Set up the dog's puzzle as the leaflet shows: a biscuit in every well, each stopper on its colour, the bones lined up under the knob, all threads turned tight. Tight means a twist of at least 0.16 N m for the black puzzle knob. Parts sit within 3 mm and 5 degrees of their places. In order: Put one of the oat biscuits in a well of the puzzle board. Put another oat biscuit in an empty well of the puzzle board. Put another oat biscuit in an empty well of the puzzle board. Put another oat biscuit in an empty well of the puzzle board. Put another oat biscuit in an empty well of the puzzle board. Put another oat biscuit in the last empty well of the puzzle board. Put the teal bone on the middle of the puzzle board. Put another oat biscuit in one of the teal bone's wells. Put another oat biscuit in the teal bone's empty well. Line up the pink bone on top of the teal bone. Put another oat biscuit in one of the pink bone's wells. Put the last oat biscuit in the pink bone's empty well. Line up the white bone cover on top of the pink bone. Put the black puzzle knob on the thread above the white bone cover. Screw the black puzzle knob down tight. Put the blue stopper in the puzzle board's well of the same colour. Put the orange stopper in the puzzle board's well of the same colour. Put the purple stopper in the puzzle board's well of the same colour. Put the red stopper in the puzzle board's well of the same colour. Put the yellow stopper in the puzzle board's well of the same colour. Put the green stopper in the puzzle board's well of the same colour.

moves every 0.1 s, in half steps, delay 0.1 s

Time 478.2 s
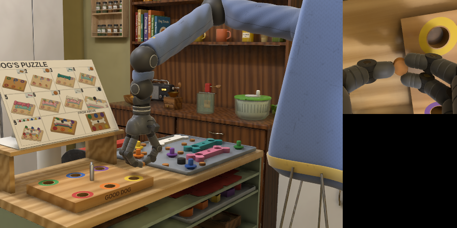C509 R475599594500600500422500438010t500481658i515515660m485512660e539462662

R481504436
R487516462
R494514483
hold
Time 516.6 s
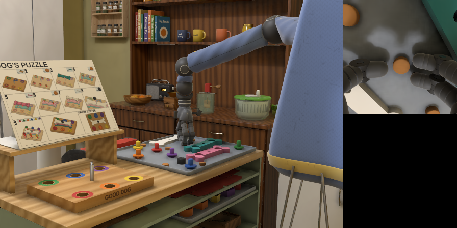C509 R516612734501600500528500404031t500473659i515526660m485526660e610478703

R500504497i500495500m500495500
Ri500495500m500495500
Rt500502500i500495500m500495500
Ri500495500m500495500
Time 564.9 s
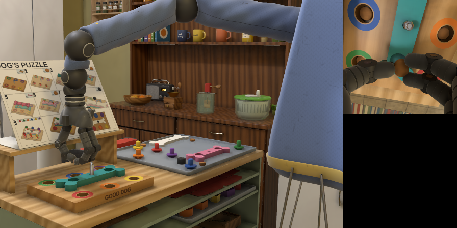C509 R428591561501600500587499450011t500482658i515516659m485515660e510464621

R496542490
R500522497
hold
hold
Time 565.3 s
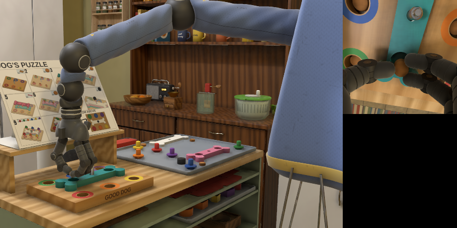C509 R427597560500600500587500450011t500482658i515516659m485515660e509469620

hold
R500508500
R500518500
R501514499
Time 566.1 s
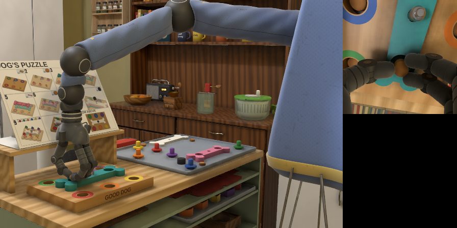C509 R427600560500600500587500450011t500482658i515516659m485515660e508470620

R501498499500498500500t500502500i500498499m500498499e496498490
Rt500500501i500499500m500499500
R501498499500498500500t500498500i500502500m500502500
Rt500497499i500503500m500503500
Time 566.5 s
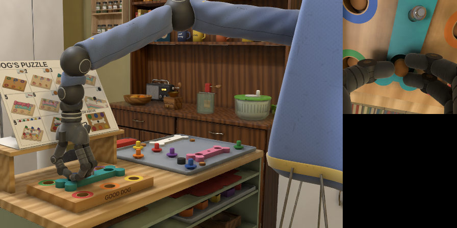C509 R427600560500600500587500452014t500480659i515517660m485516660e508469619

Rt500496500i500504500m500504500
Rt500492500i500508500m500509500
Ri500508500
Rm500506500
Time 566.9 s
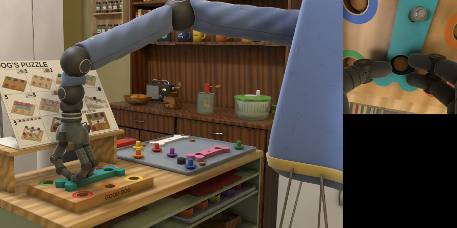C509 R427600561500600500587500452028t500474658i515523660m485524660e508469619

hold
hold
R503472500
R506448506
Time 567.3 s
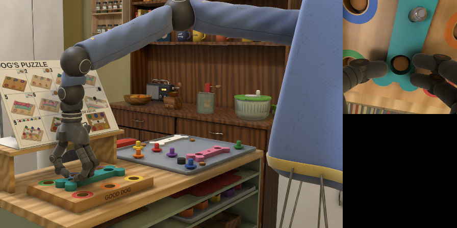C509 R427598561500600500587500452032t500472658i515526660m485526660e509468620

R517434520500504500500
R534436537500506500500
R550450561500510500500
R561470577500512500500
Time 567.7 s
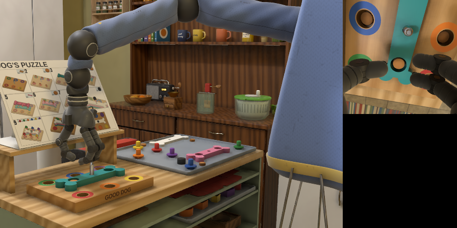C509 R433586569499600500585501448032t500472658i515526660m485526660e516460630

R566488587499514499500e553490586
R568498587500514497500e556494583
R568504585500514497500e557498579
R567506583501514499500
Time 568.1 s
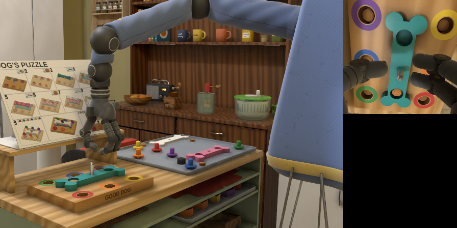C509 R448585588499600500579500439032t500472658i515526660m485526660e528457649

R565504585501514499500
R567504583499514499500
R567506586499514499500
R567506586501514499500e570504566
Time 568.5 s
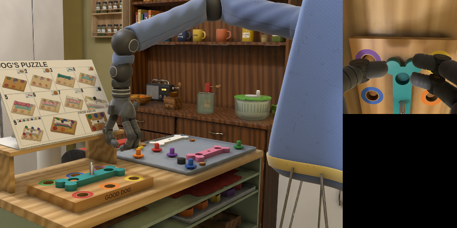C509 R464587609499600499572500430032t500472658i515526660m485526660e544458666

R564504586501514499500e570496558
R561504586501514499500
R560504587501514499500
R560504590500514500500
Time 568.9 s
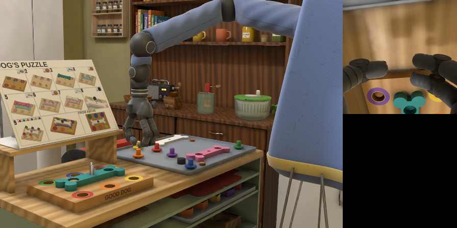C509 R475588626500600500565500424032t500472658i515526660m485526660e560458679

R558504592500514500500e581506552
R556504592501514499500e577504545
R551504590501514499500e571510539
R551506593500514497500e577510539
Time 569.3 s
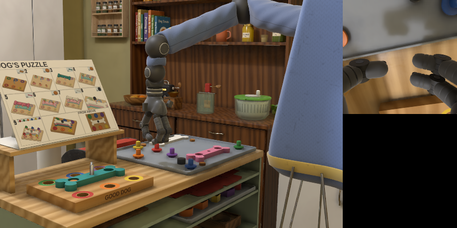C509 R488590646500600500557500417032t500472658i515526660m485526660e577459689

R549504596500514500500e574510534
R547504597500514500500e571512531
R546504596501516499500e568512528
R544504597501514499500e564512524
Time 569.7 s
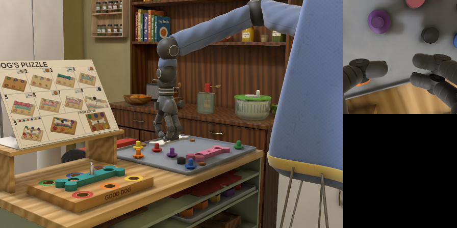C509 R499592671500600499546499411032t500472658i515526660m485526660e593461696

R542504597503514500500e557512520
R537502599501514501500e555512518
R537502599500514500500e550512515
R537504599501514499500e544514512
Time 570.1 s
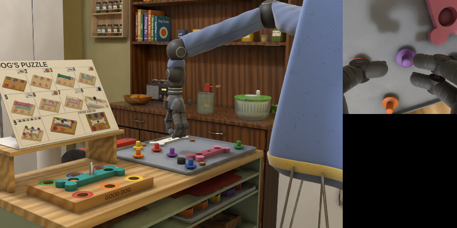C509 R508593693500600499537499407032t500472658i515526660m485526660e606463700

R534504602503514500500e535514510
R532504602503514500500e531512508
R530502600501514501500e524514507
R533504600500514500500e521518507
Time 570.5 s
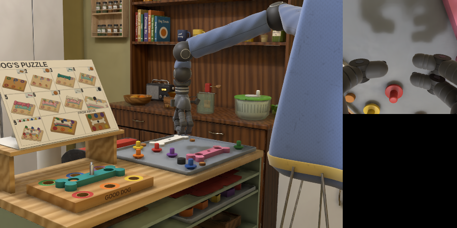C509 R514595713500600499528499404032t500472658i515526660m485526660e614465702

R532504602503514500500e514518506
R532504602503514500500e507516504
R530502600503514500500e500516503
R530502600503514500500e493516501
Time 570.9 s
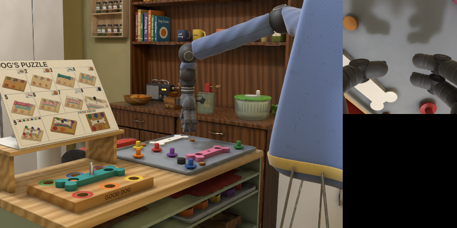C509 R522596738500600499516499401032t500472658i515526660m485526660e617467703

R530504597503514500500
R527506589501512501500
R520514565501510501500e486534503
R512520537503506500500e487544504
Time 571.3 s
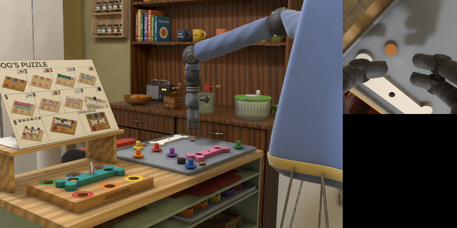C509 R527599756500600499508499400032t500472658i515526660m485526660e616471703

R504516513e489536503
hold
hold
R501494496
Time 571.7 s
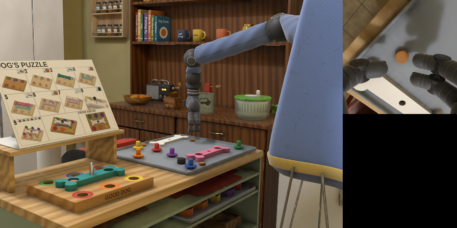C509 R527601757500600500508500400032t500472658i515526660m485526660e616475704

hold
hold
R500512497
R500530494
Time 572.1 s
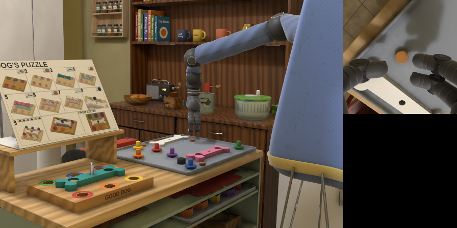C509 R527603757500600500508500400032t500472658i515526660m485526660e616475704

R500540494
R501538496
R501532496
R501524496t500506500i500496500m500496500
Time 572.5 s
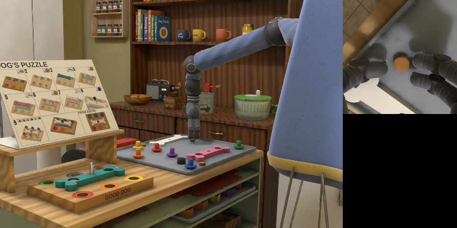C509 R527612756500600500508500400032t500472658i515526660m485526660e614480704

R503512497t500507500i500495500m500495500
R501502499
Ri500496500m500495500
Rt500502500i500496500m500495500
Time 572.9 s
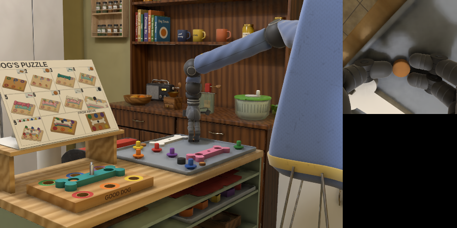C509 R527613756500600500508500400020t500479658i515521660m485520660e614481704

Ri500496500
Rt500503500i500496500m500496500
Rt500498500i500496500m500501500
Rt500499500i500501500m500500501
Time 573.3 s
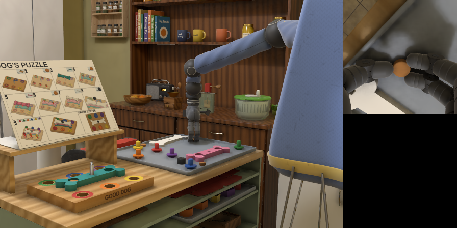C509 R527613756500600500508500400016t500479658i515517660m485517660e614481704

Rt500501500i500500499m500499500
Rt500504498i500499499m500497499
Rt500505498i500497499
hold
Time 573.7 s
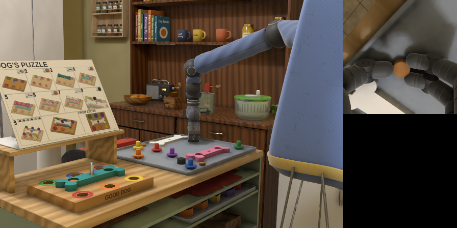C509 R527613756500600500508500400014t500481657i515517659m485517659e614482704

R500494497i500497499m500496499
R500472494i500497499
R497450486t500503499
R483444455i500496499
